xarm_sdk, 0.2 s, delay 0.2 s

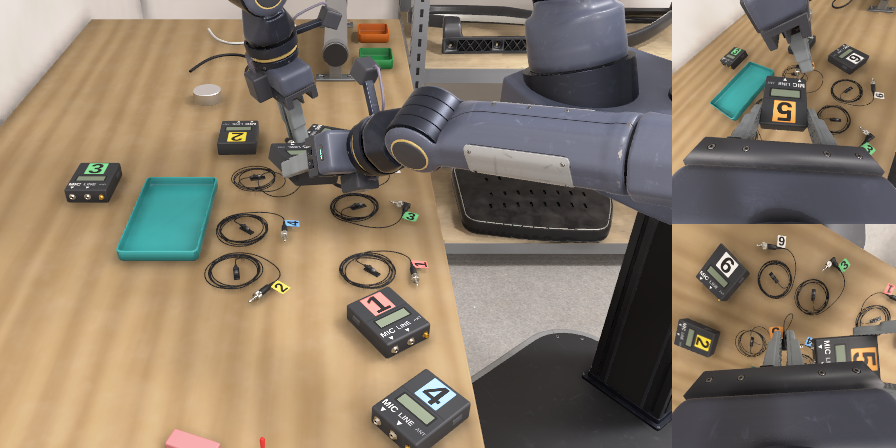R 441 -336 113, -23 3 -97, 13 99 0, 7. L 487 -233 120, 5 -82 -57, -96 12 -26, 64. Camera 943 403 586, -50 -64 -58, -79 61 0
right.set_servo_cartesian([441.5, -336.2, 113.3, -180.0, -13.1, 172.7])
right.set_gripper_position(53)
left.set_servo_cartesian([486.8, -232.7, 119.6, -155.7, -51.3, -116.4])
left.set_gripper_position(492)

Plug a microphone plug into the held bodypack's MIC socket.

right.set_servo_cartesian([441.7, -335.2, 115.9, -180.2, -13.0, 173.0])
right.set_gripper_position(4)
left.set_servo_cartesian([486.6, -234.4, 119.7, -155.6, -51.4, -116.4])
left.set_gripper_position(415)
